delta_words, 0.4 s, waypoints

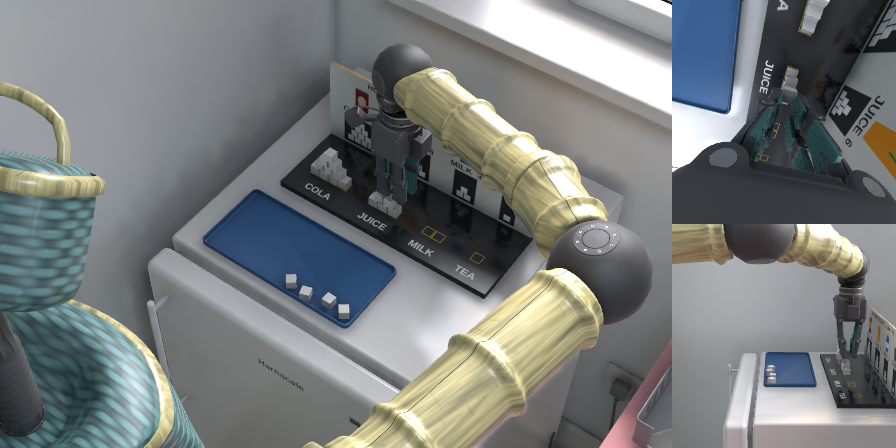R 92 1301 1197, 0 100 0, 59 0 81, 16. Base. Camera 2236, 0 76 65, 100 0 0

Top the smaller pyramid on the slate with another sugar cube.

R down 10 tipaway 0 close 2 B500500501
